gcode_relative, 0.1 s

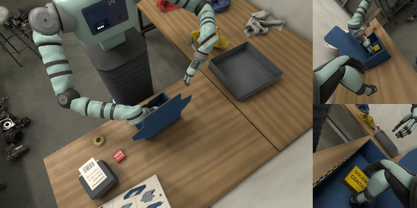R 456 -21 863, 0 -1 -100, -4 100 -1, 66, tips 13 -1 105, 18 78 106, 4 78 106. L 434 207 990, 1 0 -100, -40 92 -1, 44, tips 13 -11 105, 18 -68 105, 3 -68 105. Base. Camera 791 -159 1710, -41 19 -89, 53 84 -6

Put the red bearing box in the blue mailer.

T1 G91 G1 X-0.1 Y-2.4 Z9.6 A0.0 B0.0 C-1.0 S66.3
T2 G91 G1 X0.0 Y0.0 Z0.0 A0.0 B0.0 C0.0 S44.2
